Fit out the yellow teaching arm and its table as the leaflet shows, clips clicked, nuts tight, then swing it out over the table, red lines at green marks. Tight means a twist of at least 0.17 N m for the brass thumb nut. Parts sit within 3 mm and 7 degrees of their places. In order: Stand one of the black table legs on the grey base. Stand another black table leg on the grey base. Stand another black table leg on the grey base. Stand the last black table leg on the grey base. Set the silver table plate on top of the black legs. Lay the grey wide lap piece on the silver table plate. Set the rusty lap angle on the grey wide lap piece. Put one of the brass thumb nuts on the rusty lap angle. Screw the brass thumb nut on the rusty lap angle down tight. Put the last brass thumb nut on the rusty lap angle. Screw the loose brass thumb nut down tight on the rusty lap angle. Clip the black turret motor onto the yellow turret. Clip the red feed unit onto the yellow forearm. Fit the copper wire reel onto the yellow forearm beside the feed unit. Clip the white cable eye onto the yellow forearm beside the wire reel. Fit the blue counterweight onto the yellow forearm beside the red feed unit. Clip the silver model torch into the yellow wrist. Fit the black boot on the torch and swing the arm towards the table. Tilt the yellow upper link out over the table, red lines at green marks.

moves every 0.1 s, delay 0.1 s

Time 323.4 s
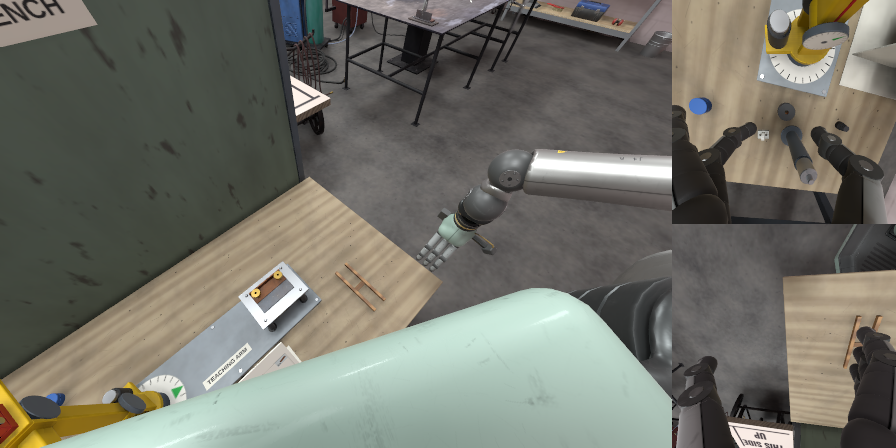C557 R576657335503599516430514430126t500414638i523585640m500585640r477584640e631553290 L340670214518598512582492443063t500541645i523398629m500460647r477398629e365537176

L509552492491487511500
L509546493493489510500
L509538494495492507500
L506526495497496504500
L504518497
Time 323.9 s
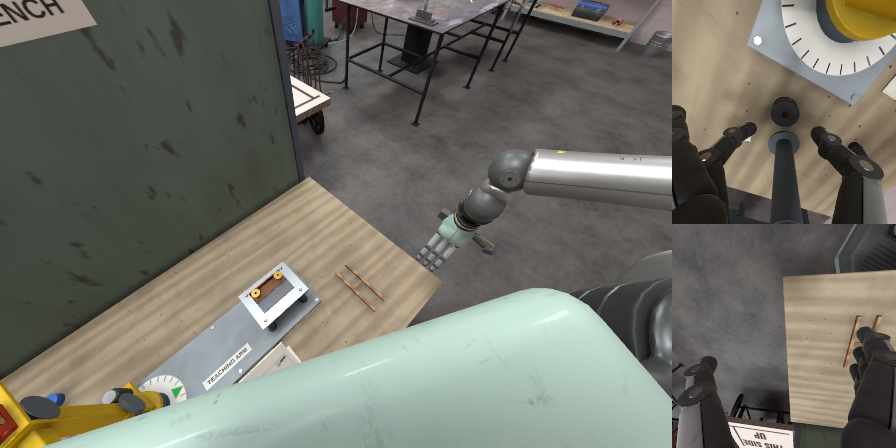C557 R576657335503599516430514430126t500414638i523585640m500585640r477584640e631553290 L344695210501600500592499461063t500541645i523398629m500460647r477398629e359550187

L503509498
hold
hold
hold
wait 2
L500499501
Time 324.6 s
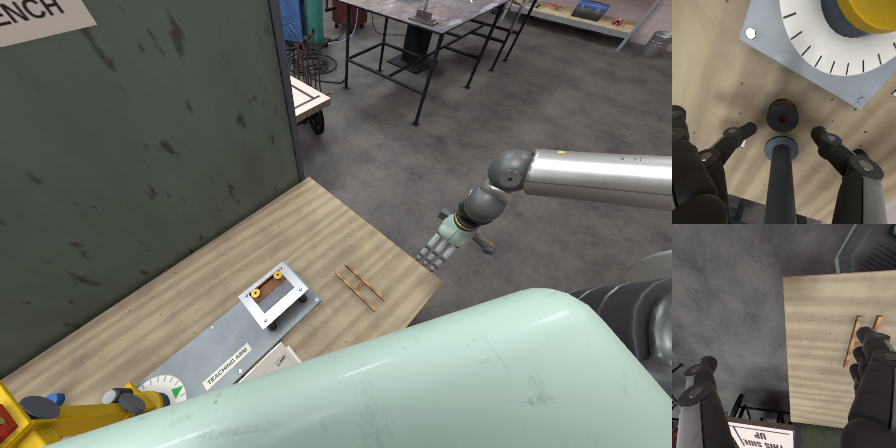C557 R576657335503599516430514430126t500414638i523585640m500585640r477584640e631553290 L344698210500600499592500462063t500541645i523398629m500460647r477398629e357554190

hold
L501499500
hold
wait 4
L500506499501500500500
L499513499t500498500m500502500
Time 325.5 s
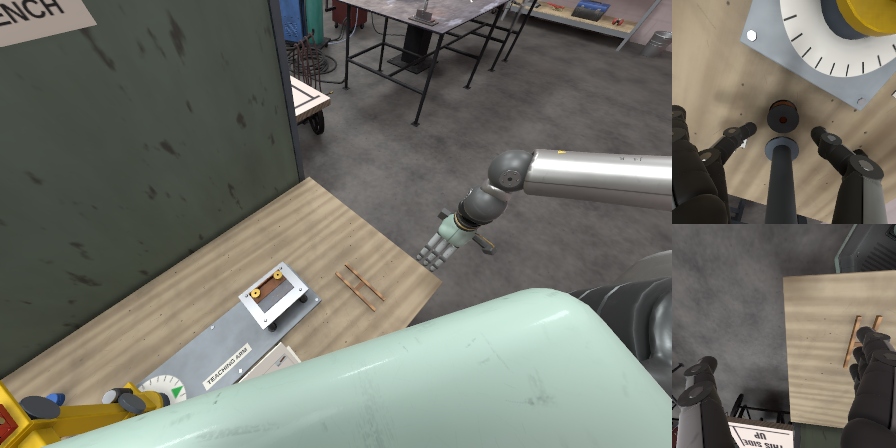C557 R576657335503599516430514430126t500414638i523585640m500585640r477584640e631553290 L344699210500600500592500462063t500541645i523398629m500460647r477398629e357554190

L499517499501500500500t500495500m500505500
L499517498t500491500m500509500
L500515499t500489500m500511500
L501513499t500488500m500511500
L501508498t500495500m500504500
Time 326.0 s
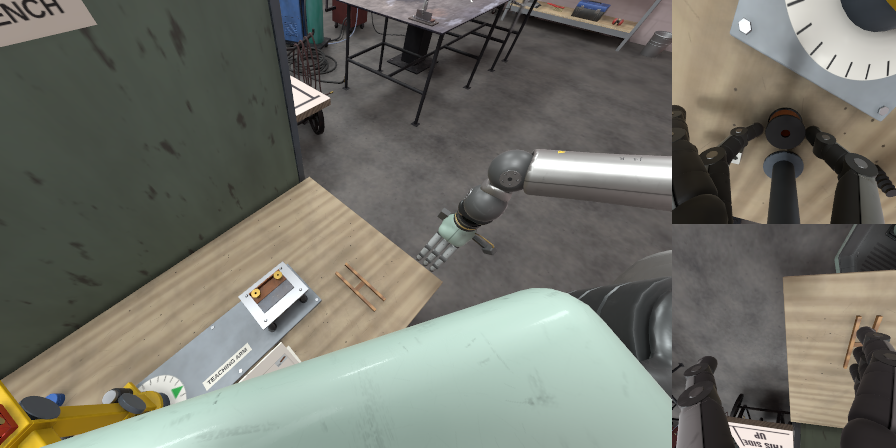C557 R576657335503599516430514430126t500414638i523585640m500585640r477584640e631553290 L344708210501600501592500462045t500532645i523398629m500470647r477398629e356560197

L501502499t500492498i500502502m500513496r500502502
Lt500483494i500504504m500529489r500506505
Lt500473489i500506505m500541479
Lt500472488i500506505m500541479r500506505
Lt500471488i500506505m500542478r500506505
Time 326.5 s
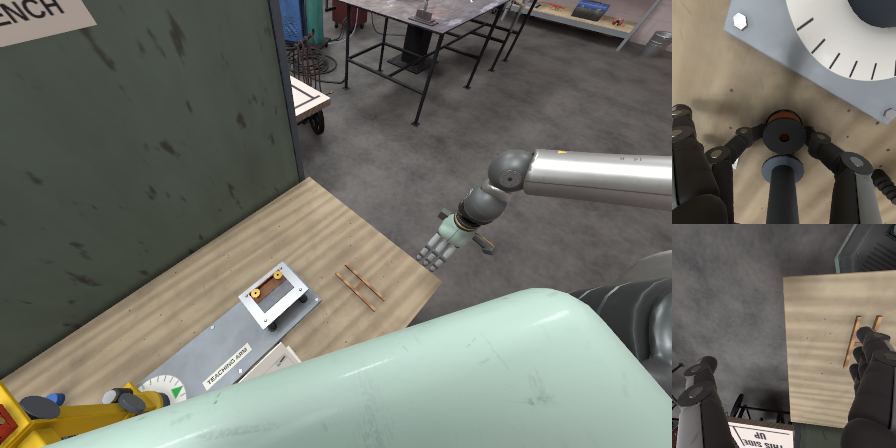C557 R576657335503599516430514430126t500414638i523585640m500585640r477584640e631553290 L344709210500600501592500462035t500527644i523402633m500475646r477403634e356562198

Li500507505m500542479r500507505
L500498499i500507505r500506504
L501494499i500506504r500504503
L501490500i500506504r500505503
L500484500
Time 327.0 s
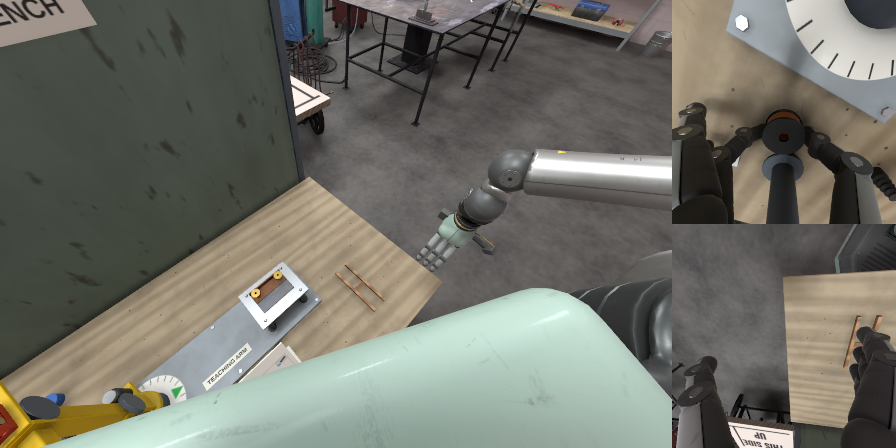C557 R576657335503599516430514430126t500414638i523585640m500585640r477584640e631553290 L344708210500600501592500462034t500527644i523411640m500475646r477410640e356561197

L501479499r500502501
L501478499r500502501
L501482499
L500490500
L500496500r500502501
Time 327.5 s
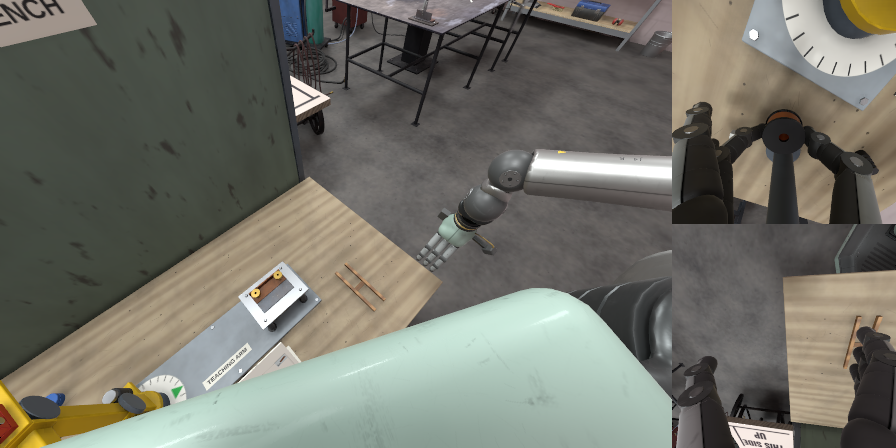C557 R576657335503599516430514430126t500414638i523585640m500585640r477584640e631553290 L344698210500600501592500462034t500527644i523415642m500475646r477415642e357554191

L500499500
hold
Lr500502501
hold
L501499498
hold
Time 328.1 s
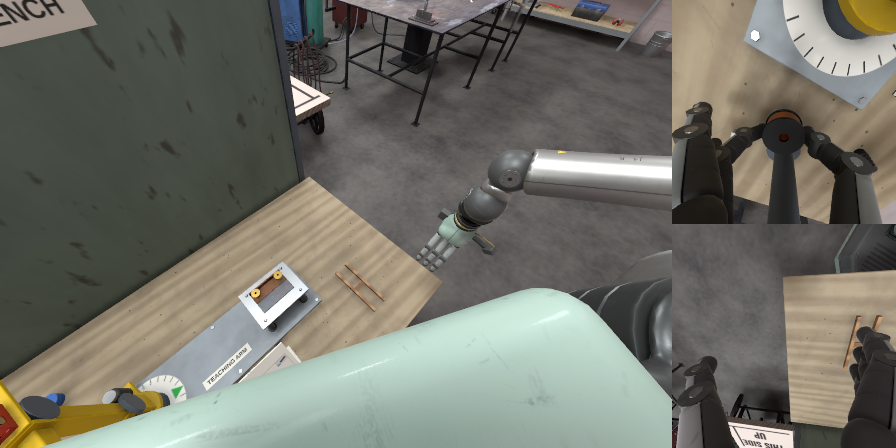C557 R576657335503599516430514430126t500414638i523585640m500585640r477584640e631553290 L343698210500600501592500462034t500527644i523415642m500475646r477418644e357553190

hold
L501500499
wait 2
L500485500
L500468500
L501455499
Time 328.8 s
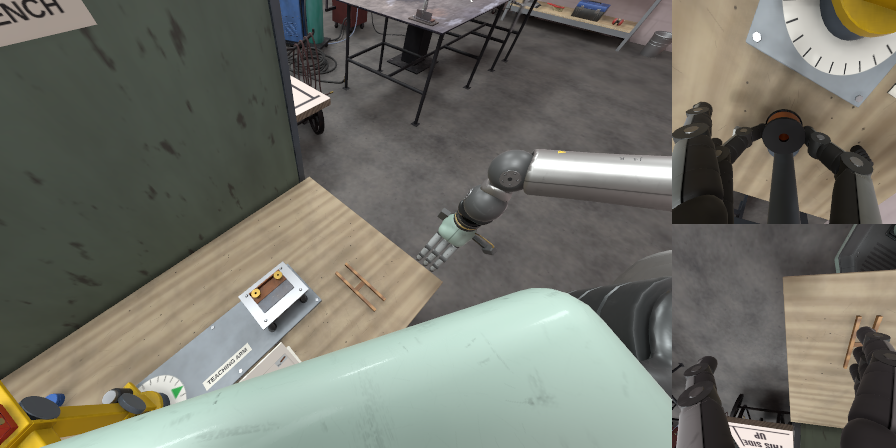C557 R576657335503599516430514430126t500414638i523585640m500585640r477584640e631553290 L344693210500600501592500462034t500527644i523415642m500475646r477418644e358551188

L501446499
L501444499
L501448500
L500455500
L500465500
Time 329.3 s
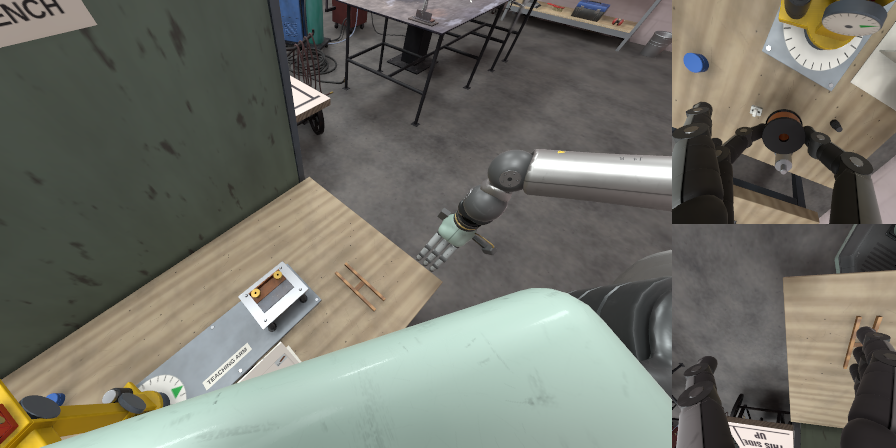C557 R576657335503599516430514430126t500414638i523585640m500585640r477584640e630553290 L343665210500600501592501462034t500527644i523415642m500475646r477418644e367533173

L500475499500500500500
L500483499
L500491499
hold
hold
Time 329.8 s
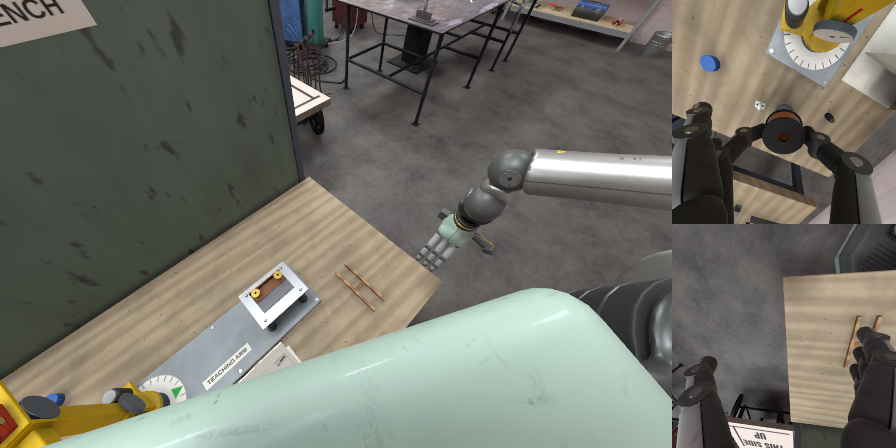C557 R576657335503599516430514430126t500414638i523585640m500585640r477584640e630553290 L343655210500600501592500462034t500527644i523415642m500475646r477418644e372526169

hold
B498502501
B493507505
B484515510
B476523515
B468531520
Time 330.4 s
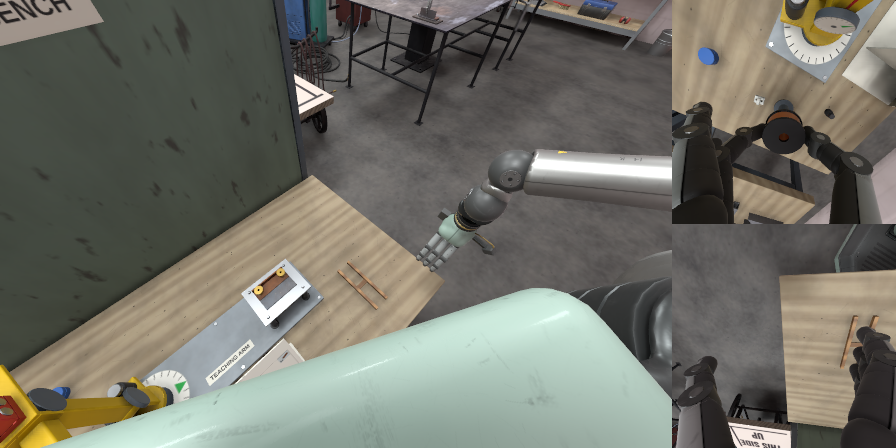C557 R576657334503599516430513430126t500414638i523585640m500585640r477584640e630553288 L343655209500600500592500462034t500527644i523415642m500475646r477418644e371526167

B462536524
L498501497 B457540527
B455543529
B454544529
B454543529
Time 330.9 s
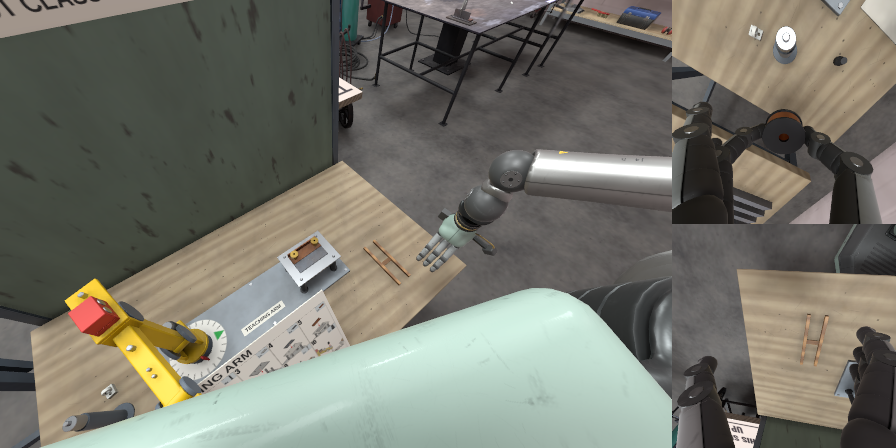C557 R577657335503599516430514430126t500414638i523585640m500585640r477584640e631553290 L344655210500600501592500462034t500527644i523415642m500475646r477418644e373526169

B454542529
B458539526
B463535523
B470529520
B478522515
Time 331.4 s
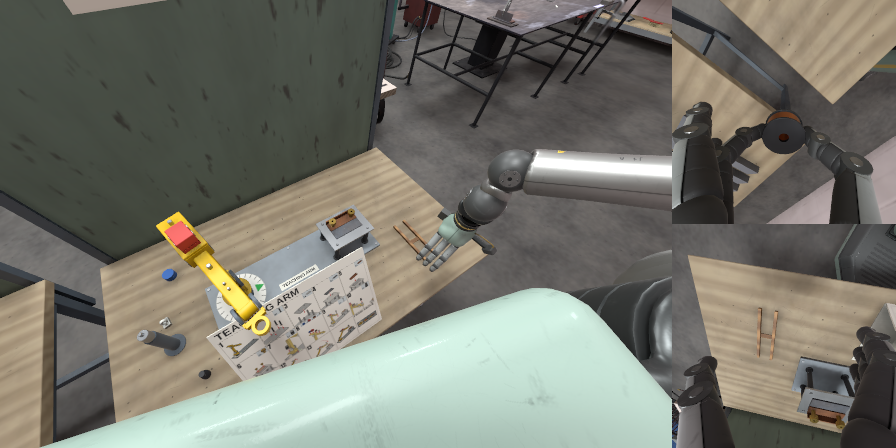C556 R577656336503599516430514430126t500414638i523585640m500585640r477584640e631553291 L344656210500600501592500462034t500527644i523415642m500475646r477418644e373526170

B486514509
hold
hold
hold
hold
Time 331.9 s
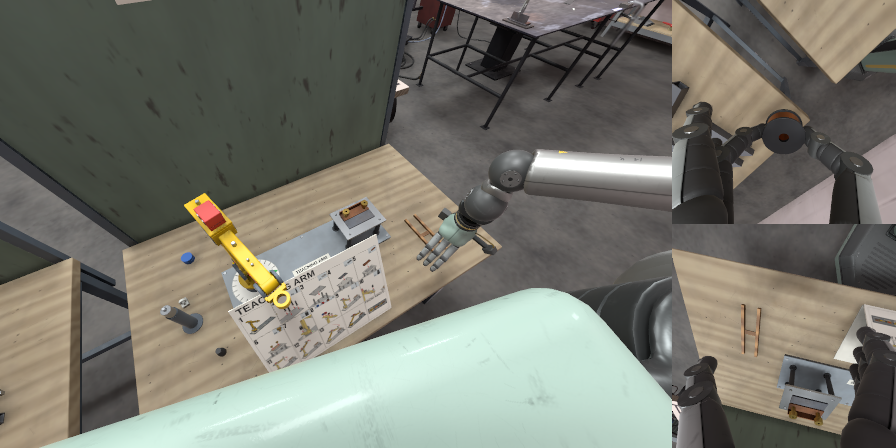C557 R577657336503599516429514430126t500414638i523585640m500585640r477584640e631553291 L344655210500600501592500462034t500527644i523415642m500475646r477418644e373526170

hold
hold
hold
hold
hold
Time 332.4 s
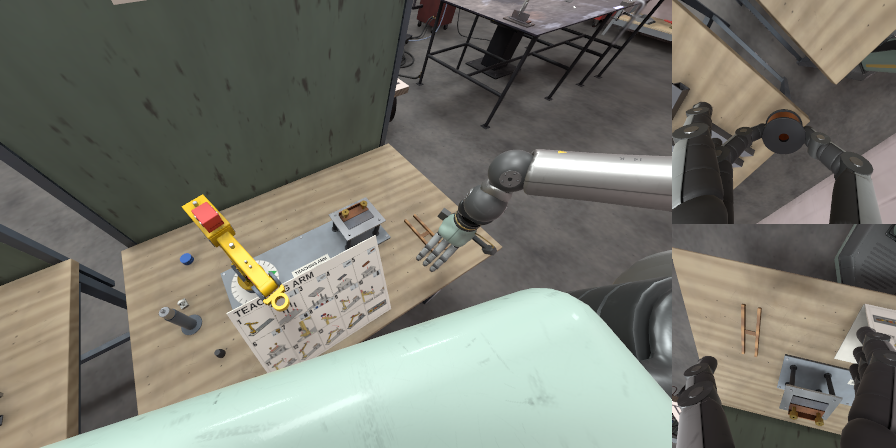C557 R576657335503599516430514430126t500414638i523585640m500585640r477584640e631553290 L343655210500600501592500462034t500527644i523415642m500475646r477418644e373526169

hold
L503487508501501500500
L505475519502503500500
L509473533504507499500
L514476546507510497500
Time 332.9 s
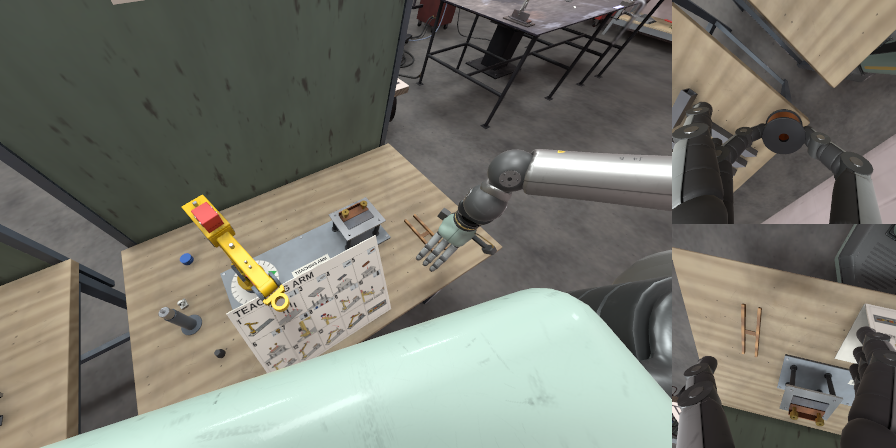C557 R576657335503599516430514430126t500414638i523585640m500585640r477584640e631553290 L344650214500600503592501460034t500527644i523415642m500475646r477418644e374524168

L517478553509512497500
L519480553509512498500
L522480554510513499500
L524480553510514499500
L525481550508515500500
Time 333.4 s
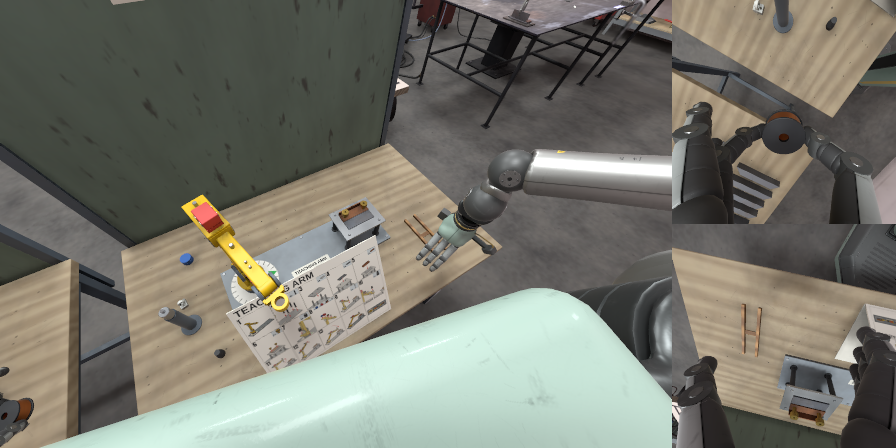C557 R576657335503599516430514430126t500414638i523585640m500585640r477584640e631553290 L354638243506598517581506441034t500527644i523415642m500475646r477418644e371526171

L528480550508516501500e486518514
L529479549508517501500
L530478548508518502500
L533478547507518503500
L535478544505518504500
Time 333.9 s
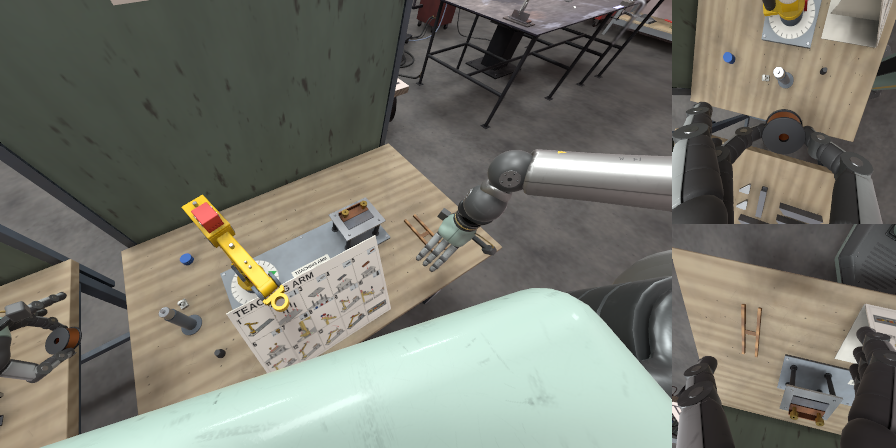C557 R576657335503599516430514430126t500414638i523585640m500585640r477584640e631553290 L369627271511595529558517421034t500527644i523415642m500475646r477418644e364535179

L537476543504520506500
L537477539504519506500
L526483526502513504500
L517489515501508503500
L512492509501505502500
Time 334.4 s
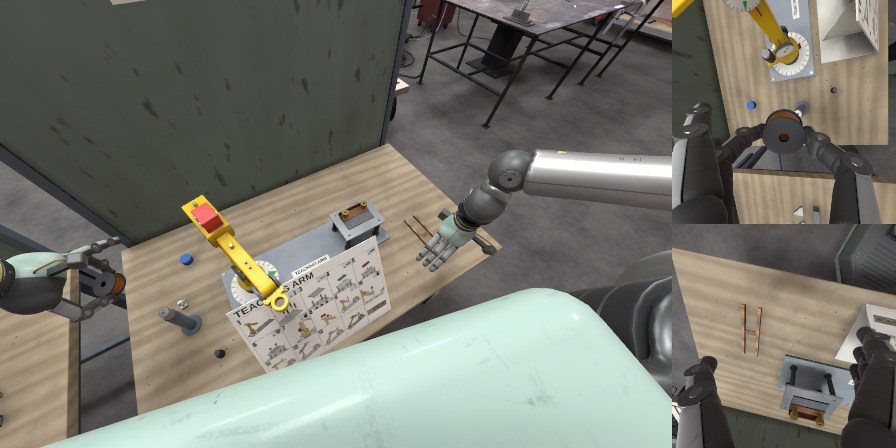C557 R576657335503599516430514430126t500414638i523585640m500585640r477584640e631553289 L387615292513594532528527408034t500527644i523415642m500475646r477418644e354550200

L511493507500505502500
L511494507500505502500
L511494509500505502500e497502520
Re499498503 L511494509500505502500e498494519
L512492510500506502500e498491519
